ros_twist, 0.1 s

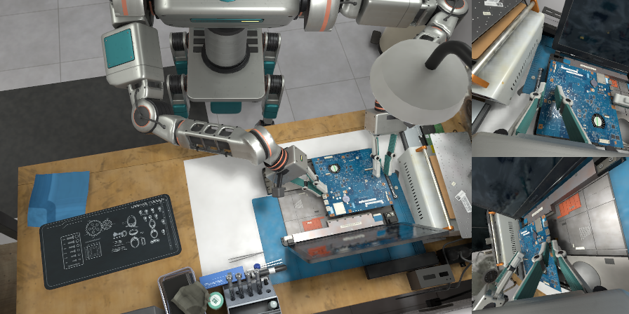R 697 259 54, 21 71 -67, 13 -70 -70, 9. L 640 445 59, 70 7 -71, 19 -98 9, 23. Camera 1076 -15 1135, -41 3 -91, 2 100 3

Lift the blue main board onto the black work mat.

right_twist: {linear: {x: 0.001, y: 0.003, z: 0.014}, angular: {x: 0.00, y: 0.00, z: 0.00}}
right_gripper: {position: 0.007}
left_twist: {linear: {x: 0.001, y: 0.003, z: 0.013}, angular: {x: 0.00, y: 0.00, z: 0.00}}
left_gripper: {position: 0.017}
